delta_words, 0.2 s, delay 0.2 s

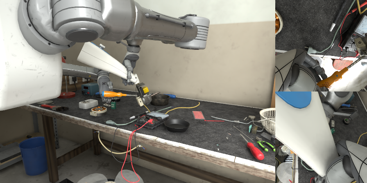R -46 172 975, 7 88 -47, -34 46 82, 5, tips 17 41 131, 25 66 133, 7 60 131, -11 68 129. L -132 232 987, 32 4 -95, 5 -100 -3, 18, tips 16 -32 133, 26 -64 135, 6 -67 135, -11 -66 131. Camera 389, 0 22 98, 100 1 0

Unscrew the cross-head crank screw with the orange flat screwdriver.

R up 3 away 1 tipaway 1 tipright 1 close 5t491525489i499490498m500496499r500492498 L right 1 near 4 ccw 2 close 15t494463484i497516494m499515493r500504499
